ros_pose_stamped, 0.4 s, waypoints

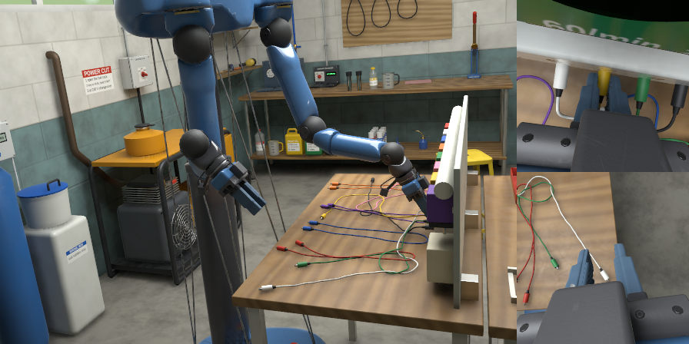R 393 -387 252, 65 20 -73, 30 -95 0, 28. L 634 184 64, 48 13 -86, 25 -97 -1, 14. Base. Camera 1160 -1353 681, -59 76 -27, 80 59 -10
right_pose: {position: {x: 0.3934, y: -0.3866, z: 0.2521}, orientation: {x: -0.920, y: -0.141, z: -0.361, w: 0.055}}
right_gripper: {position: 0.0285}
left_pose: {position: {x: 0.6342, y: 0.1836, z: 0.0643}, orientation: {x: -0.958, y: -0.120, z: -0.257, w: 0.037}}
left_gripper: {position: 0.0136}
base: {forward: 0.0000, left: 0.0000, turn_left: 0.000}

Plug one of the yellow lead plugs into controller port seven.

right_pose: {position: {x: 0.3923, y: -0.3874, z: 0.2521}, orientation: {x: -0.920, y: -0.140, z: -0.362, w: 0.055}}
left_pose: {position: {x: 0.6336, y: 0.1824, z: 0.0639}, orientation: {x: -0.957, y: -0.117, z: -0.263, w: 0.033}}
left_gripper: {position: 0.0276}
base: {forward: -0.0005, left: -0.0002, turn_left: 0.000}
